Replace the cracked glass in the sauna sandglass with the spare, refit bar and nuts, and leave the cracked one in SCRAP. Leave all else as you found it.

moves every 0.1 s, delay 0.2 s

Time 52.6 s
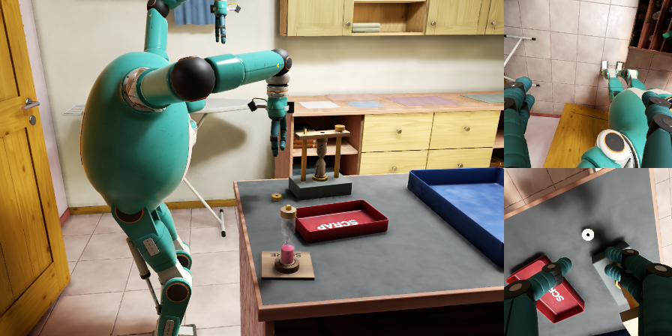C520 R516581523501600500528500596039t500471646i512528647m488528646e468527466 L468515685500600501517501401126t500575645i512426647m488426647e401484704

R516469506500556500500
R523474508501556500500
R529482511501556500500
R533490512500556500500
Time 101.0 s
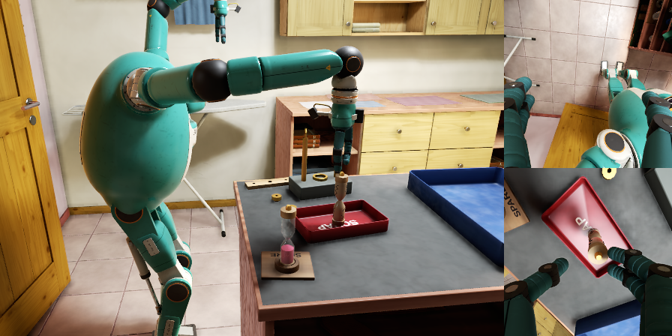C520 R549579476500600499537500593047t500467645i512532647m488532646e473527469 L468515686500600501517501401126t500575645i512426647m488426647e401484704

R467496460500510500500
R467497459500510500500
R466498458500511501500
R466498459500511501500
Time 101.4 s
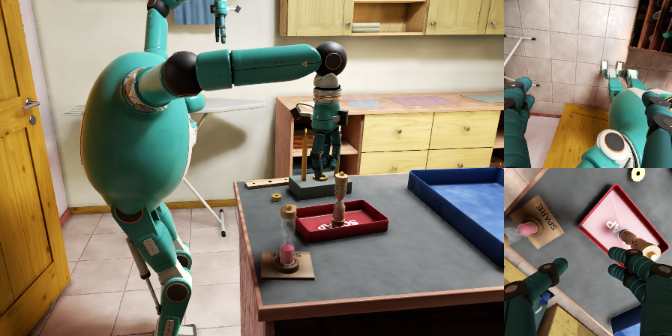C520 R536576458500600500551500586048t500467645i512532647m488532646e459523462 L468515685500600501517501401126t500575645i512426647m488426647e401484704

R469498462500510500500
R471498464500509500500
R478499472500507500500
R486499482500505500500
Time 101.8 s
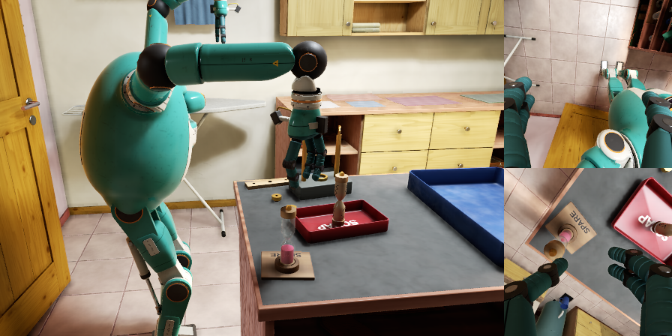C520 R524576443500600500563500578048t500467645i512532647m488532646e451520460 L468515685500600501517501401126t500575645i512426647m488426647e401484704

R493500491
hold
hold
hold
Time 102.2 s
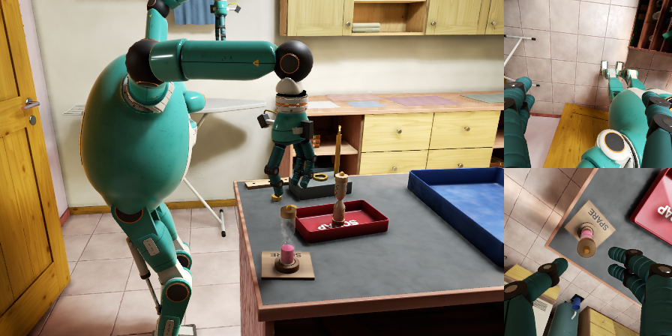C520 R517575434500600500568500573048t500467645i512532647m488532646e447519460 L468515685500600501517501401126t500575645i512426647m488426647e401484704

R499509500t500505500i500495500m500495500
R498518500
R498524500t500500501i500499500m500499500
R498525500t500506499i500495499m500495499
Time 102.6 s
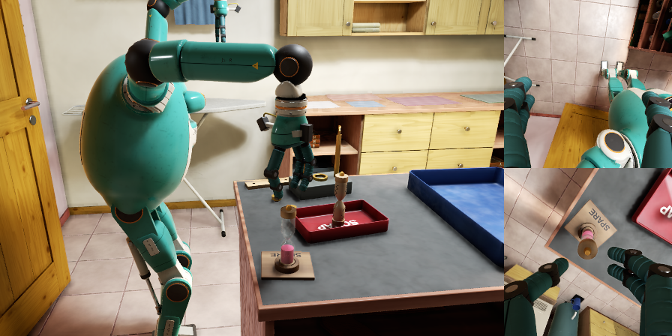C520 R517579434500600500568500573041t500470645i512529647m488529646e447519459 L468515686500600501517501401126t500575645i512426647m488426647e401484704

R499521500t500501500i500499500m500499500
R500515500t500506498i500495499m500496499
R500508500t500499500i500501500m500500501
hold
